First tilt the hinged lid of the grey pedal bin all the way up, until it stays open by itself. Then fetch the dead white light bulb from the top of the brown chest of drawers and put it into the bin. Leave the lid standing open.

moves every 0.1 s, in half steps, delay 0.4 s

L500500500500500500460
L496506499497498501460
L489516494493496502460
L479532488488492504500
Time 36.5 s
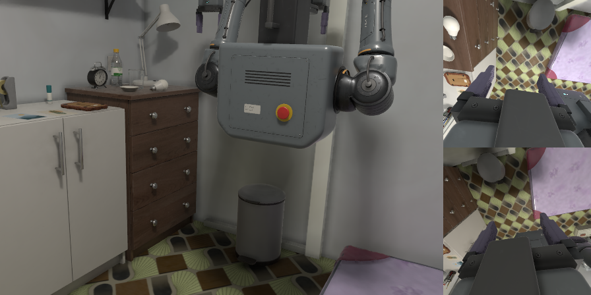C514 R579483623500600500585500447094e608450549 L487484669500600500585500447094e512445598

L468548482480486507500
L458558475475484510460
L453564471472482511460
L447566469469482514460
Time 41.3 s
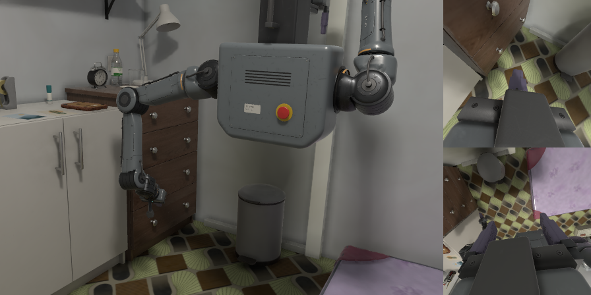C514 R579483623500600500585500447094e608450548 L439663641513562577598501482000e420549607

B501496497
B505487489
B510475479
B514463469
B517453461
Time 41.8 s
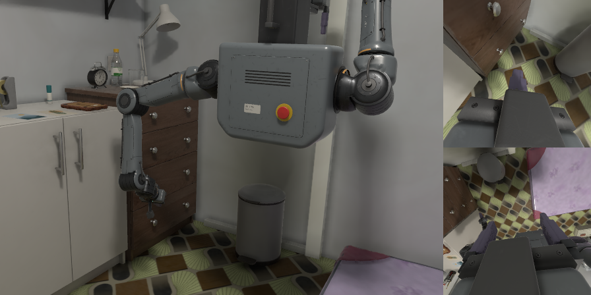C514 R580483623500600500585500447094e609450548 L439663642513561578599500483000e421550606

B519446455
B520442452
B520442452
B519445455
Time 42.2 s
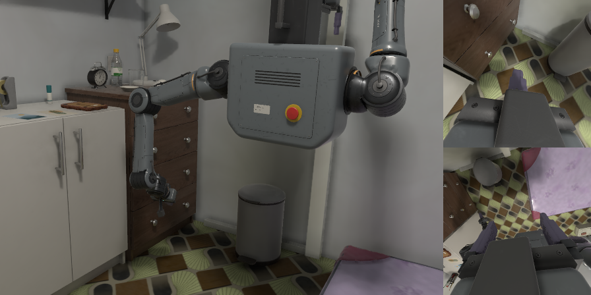C514 R595483618500600500582500442094e619450542 L455662646518561577597501477000e435550611

B517451459
B515459465
B511470474
B506483485
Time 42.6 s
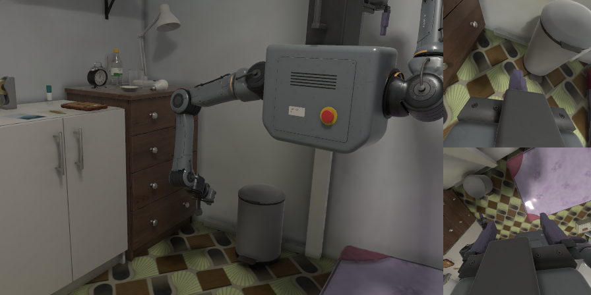C514 R637483601500600500571500430094e651450520 L504663650530561573592500462000e482550620

hold
hold
hold
hold
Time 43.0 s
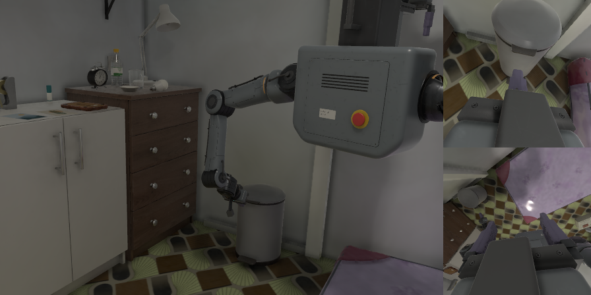C514 R660483587500600500564500423094e664450507 L534663649537561570588500453000e504550621

hold
hold
hold
L506508510
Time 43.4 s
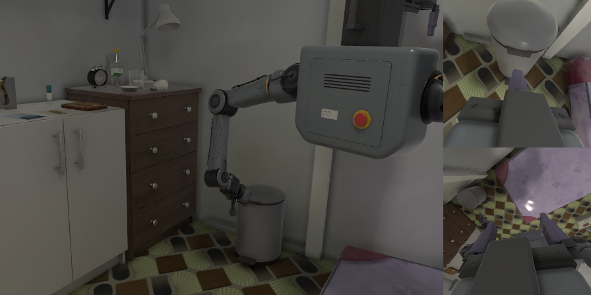C514 R660483587500600500564500423094e664450508 L532663649537561570588501453000e503550621

L513518521
L521528533
L524536541e502522490
L524536541e502522490
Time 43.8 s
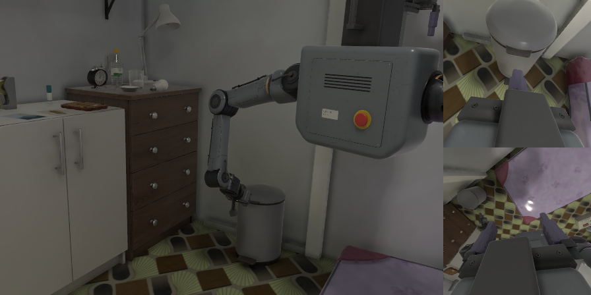C514 R660483587500600500564500423094e664450508 L533663649537561570588500453000e504550621

L518530535
L513508525
L507482514498500500500
L504460510
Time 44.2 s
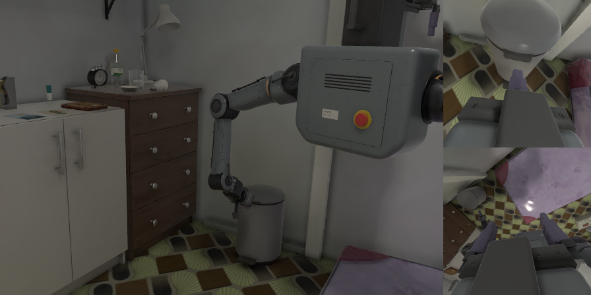C514 R660483587500600500564500423094e664450508 L538670657537561570588500453000e504555620

L502442508498500502500
L505420514
L511406523498500500500
L515402531498500500500
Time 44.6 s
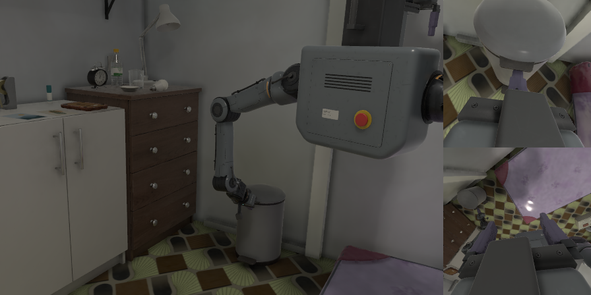C514 R660483587500600500564500423094e664450508 L540670661537562569588500453000e505552622

L518404537498500502500
L524408543496500502500
L526412549e555396534
L529418557498502502500e559404527
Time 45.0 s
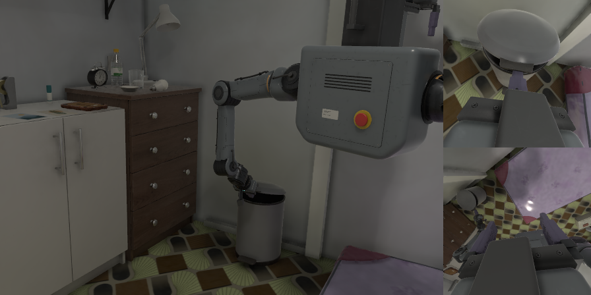C514 R660483587500600500564500423094e664450508 L541652664536564568588500453000e509533631

L535424562496502502500e557406517
L539428568e554414508
L539436572498500502500
L541446576496500502500
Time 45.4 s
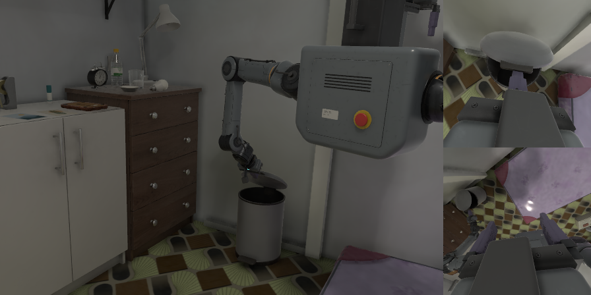C514 R660483587500600500564500423094e664450508 L545635672535566567588500453000e516516637

L543454580496500502500
L544462584
L544472582498500502500
L541482576496500502500
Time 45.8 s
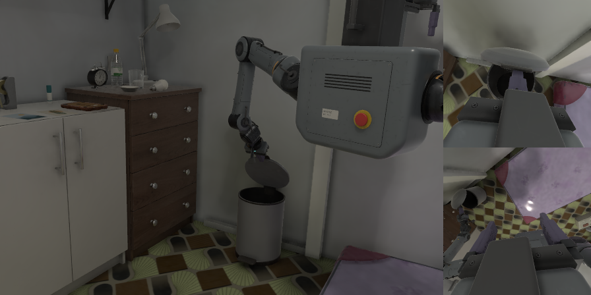C514 R660483587500600500564500423094e664450508 L554618688535568564588500452000e530494639

L535488566496498502500
L526494547
L517498531
L507502514
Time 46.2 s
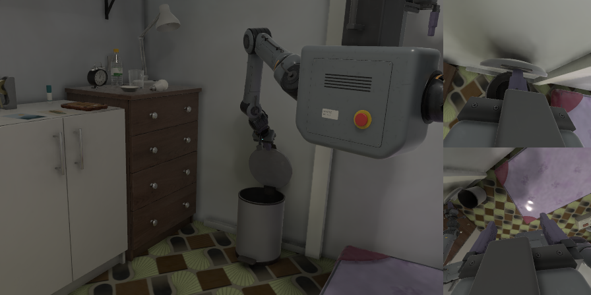C514 R660483587500600500564500423094e664450508 L563612704534570563588500452000e534490639

hold
L500500500
hold
L498498498
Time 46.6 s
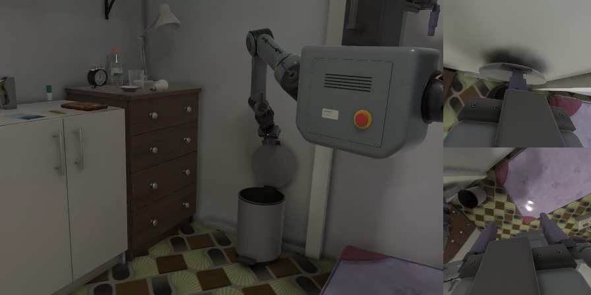C514 R660483587500600500564500423094e664450508 L569610716533571562588500453000e537492641

L493494488498502502500
L485490477
L471478467494502504500
L454466460488502507500e537442482
L439448471483504511500e553434478
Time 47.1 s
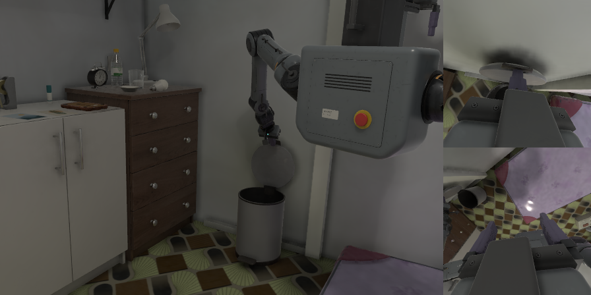C514 R660483587500600500564500423094e664450508 L569610715533571562588500453000e537492641

L432438489477506513540e563440479
L432432509475508515540e553456482
L435430525475508517540
L438432537477506515540
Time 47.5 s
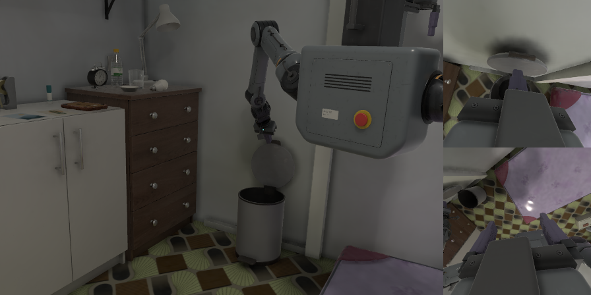C514 R660483587500600500564500423094e664450508 L559602707530578555587501451000e543480637

L442432543479506513540
L444432548481508513540
L446432550483508511540
L448432550486508509536
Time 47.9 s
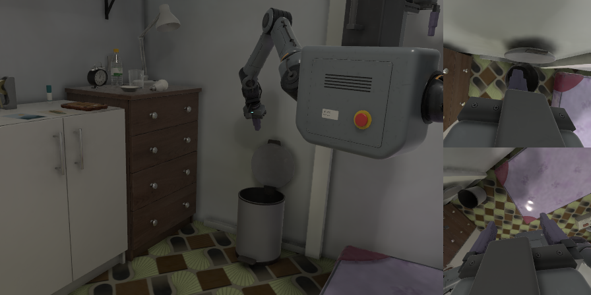C514 R660483587500600500564500423094e664450508 L546589711524588540584501446003e551473634

L450430548490508508500
L452426544494508506500
L452422540496508504500
L453418530498508500500
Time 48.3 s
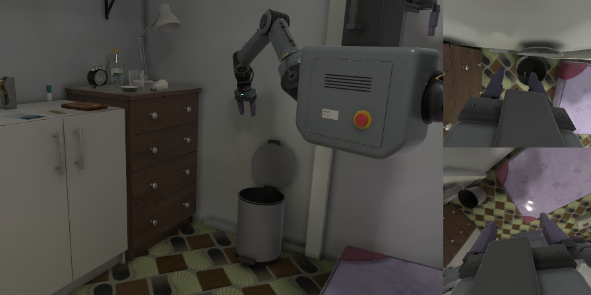C514 R660483587500600500564500423094e664450508 L534574721518595526581501442061e548475635

L451414520500508498500
L454410510502506498500
L456412500502504498500
L462418494
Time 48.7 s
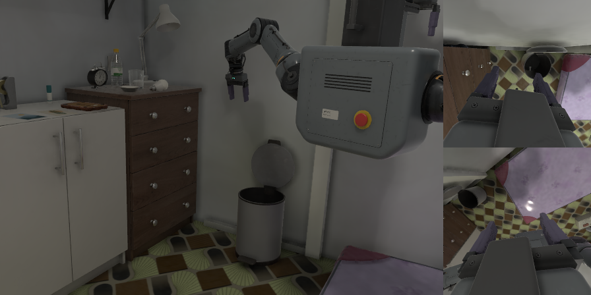C514 R660483587500600500564500423094e664450508 L522554731516597520577501436075e536484637

L466428491500502500500
L474446491
L484468493498502500500
L494486496
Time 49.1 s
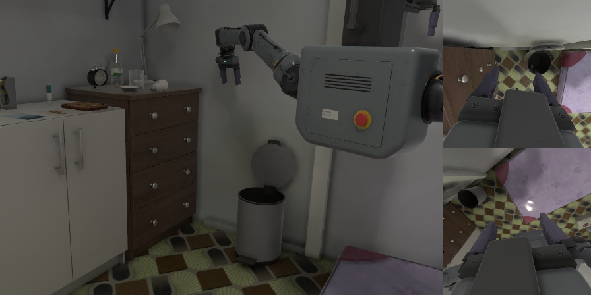C514 R660483587500600500564500423094e664450508 L513537732518596521575500433075e530488636

hold
L500500500
hold
B499501501
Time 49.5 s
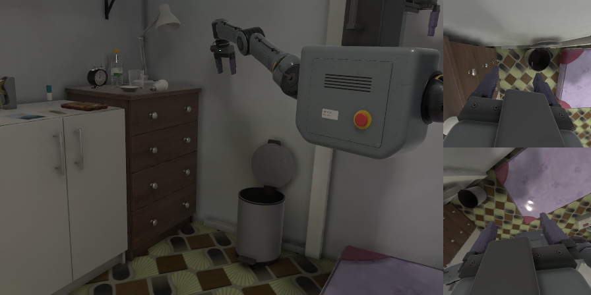C514 R660483587500600500564500423094e664450508 L508527730519596520574499432075e527491636

B497509510
B492522525
B486536541
B481546553
B479549557
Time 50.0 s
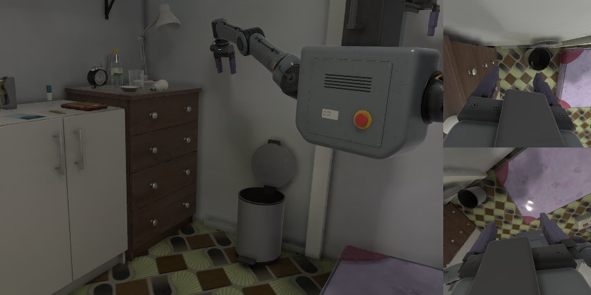C514 R659483588500600500565500424094e663450509 L506527729518596520574499433075e525491636

B481546553
B485538543
B490524528
B496509511
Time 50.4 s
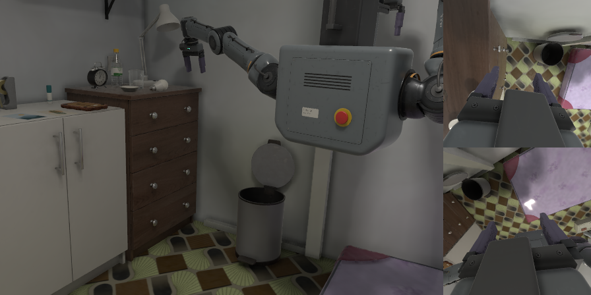C514 R633483604500600500574500433094e651450522 L463527724516596522582500443075e500491635

hold
hold
hold
hold
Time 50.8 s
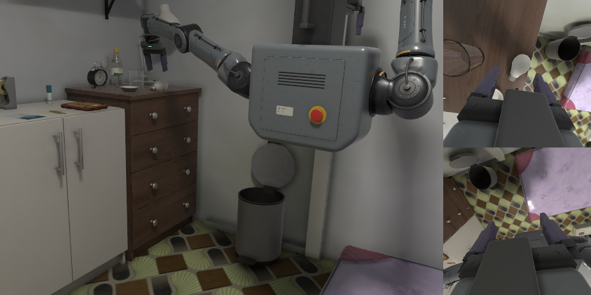C514 R608483614500600500581500441094e633450538 L425526715513596524588500453075e469491629

hold
hold
L504510501498504501500
L507522504497508503500
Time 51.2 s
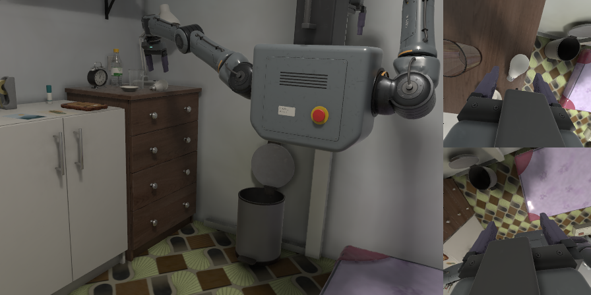C514 R610483614500600500581500441094e633450538 L427527715513596523588500452075e469491629

L512536508495512503500
L515546507494514505500
L513552506494512505500
L510550507498510501500
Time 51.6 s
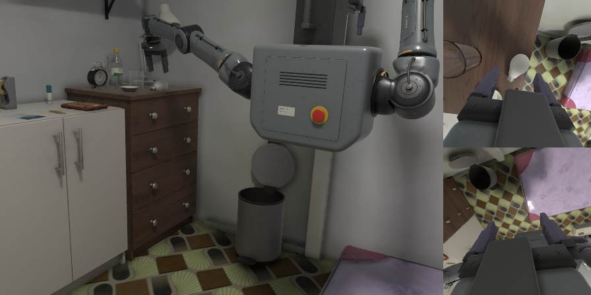C514 R610483614500600500581500441094e633450538 L428529716513597522587500450075e469492630

L507546506498506499500
L503540503
L501532502
L501526502
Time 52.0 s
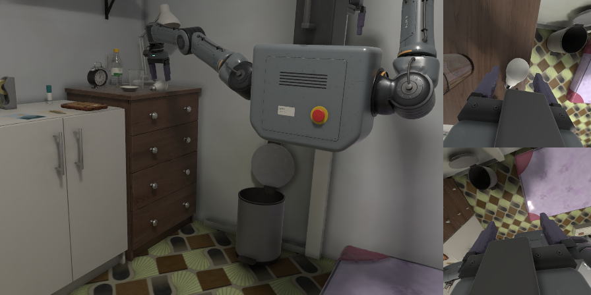C514 R610483614500600500581500441094e633450538 L431539717512598517582500443075e470493631

L501514502
hold
hold
hold
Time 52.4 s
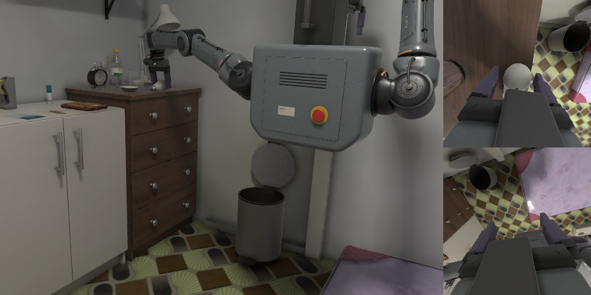C514 R610483614500600500581500441094e633450538 L431547718513598516581499441075e470494632

hold
L500500500500500500496
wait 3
L500500500500500500496
hold
L500500500500500500496
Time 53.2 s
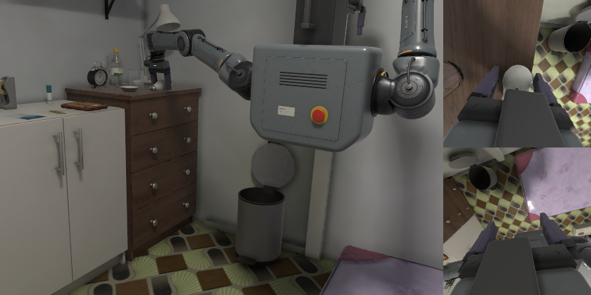C514 R610483614500600500581500441094e633450538 L432548718512598516581500441071e471495633

hold
L500500500500500500496
hold
L500500500500500500496
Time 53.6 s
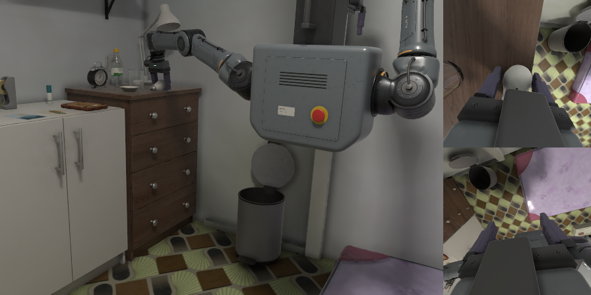C514 R610483614500600500581500441094e633450538 L432548718512598516581500441063e471495633

hold
L500500500500500500496
hold
L500500500500500500496
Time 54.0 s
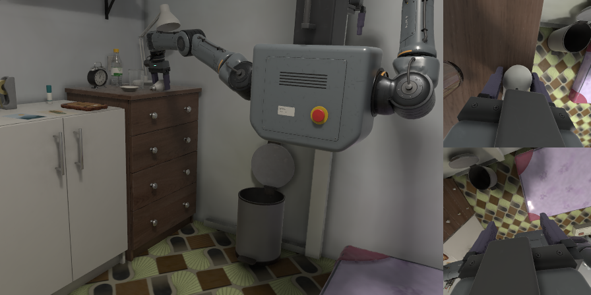C514 R610483614500600500581500441094e633450538 L432548718512598516581500441055e471495633

hold
L500492500499500502496
L502478499499502502500e499504502
L513458498497506503500e508492502
L529440494492510506500e522474504
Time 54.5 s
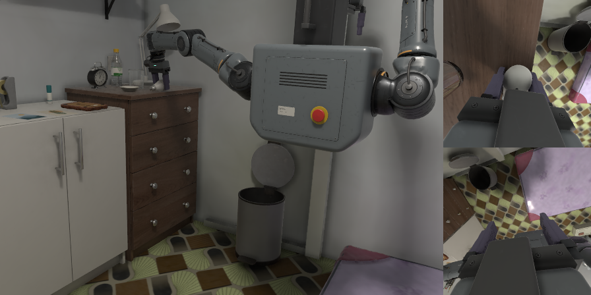C514 R610483614500600500581500441094e633450538 L432548718512598516581500441052e471495633

L557440492488516511500e541448504
L583468487482522518500
L597496483482522520500
L599520482482522518500
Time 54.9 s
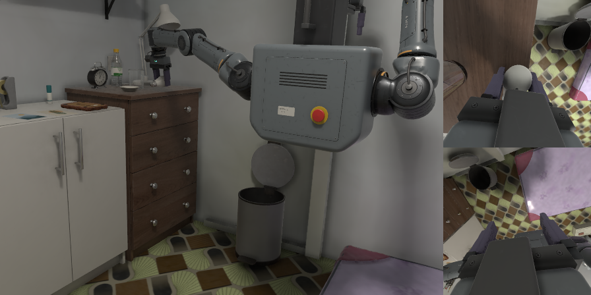C514 R609483614500600500581500441094e633450538 L434542717511598514579500439052e471494633

L596536481485522516500
L593546482487520517500
L590552485489518516500
L588558485492518514500
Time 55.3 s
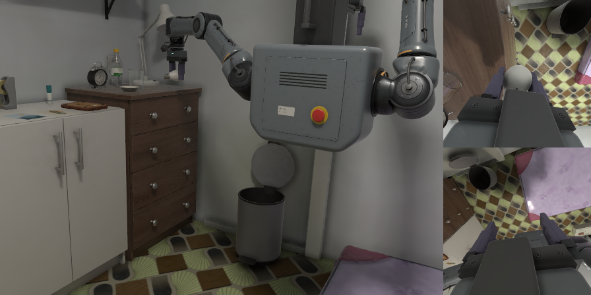C514 R610483614500600500581500441094e633450538 L454537714497600500567502426052e491476634

L584562484493518510500
L582564485493518508500
L581568487495518509500
L579570486498520508500e596532506
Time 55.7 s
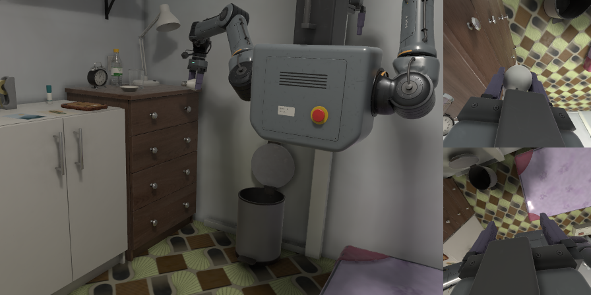C514 R610483614500600500581500441094e633450538 L472547711486599493557503418052e510472637

L577572486498518506500
L575574485498518506500
L574576485499518504500
L572580484498518501500
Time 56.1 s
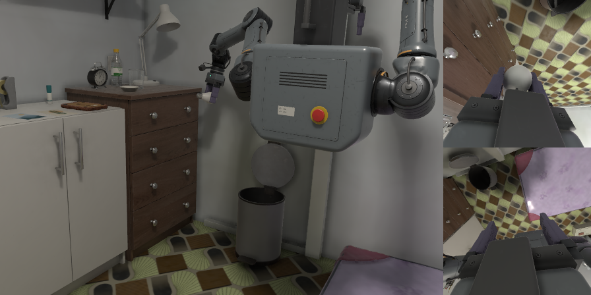C514 R610483614500600500581500441094e633450538 L492564707477597492542503409052e538477639

L569580485498518499500
L569582485501518498500
L569584485501518496500
L567584485502518494500
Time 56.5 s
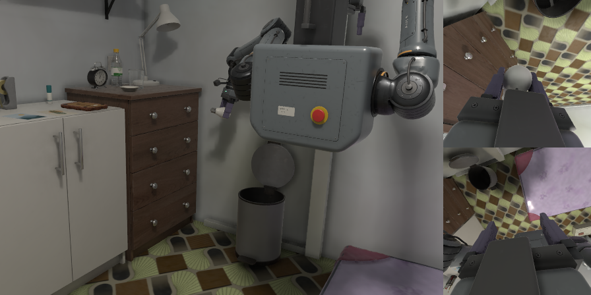C514 R610483614500600500581500441094e633450538 L507579704473596494531503405052e551483639

L565584484502518494500
L563586484500518492500e537554496
L564590482499518489500e534562498
L563590484500518487500e530560497
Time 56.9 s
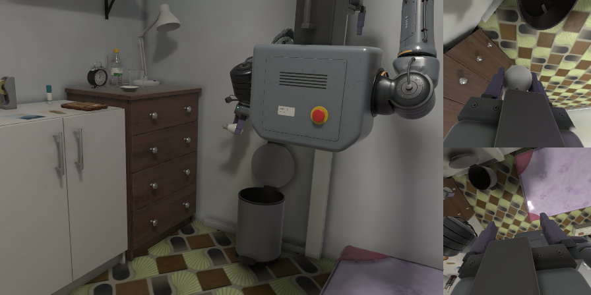C514 R610483614500600500581500441094e633450538 L522597701474597498518502402052e562492638

L562590483500518487500e526568497
L562590481500518485500e520568498
L563590479499520483500e516566496
L563590479497520482500e511570499
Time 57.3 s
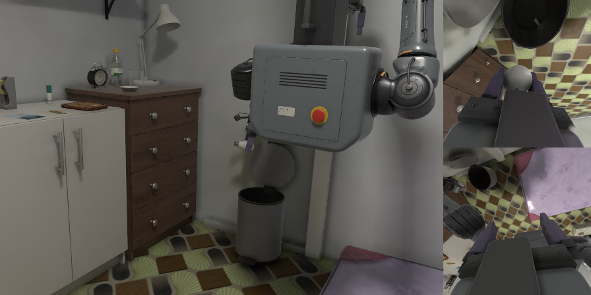C514 R610483614500600500581500441094e633450538 L536617697481598501504502400052e570504637

L561586479497518482500
L558576480496518484500
L548558485497514489500e503550490
L539538489500510494500e510540488
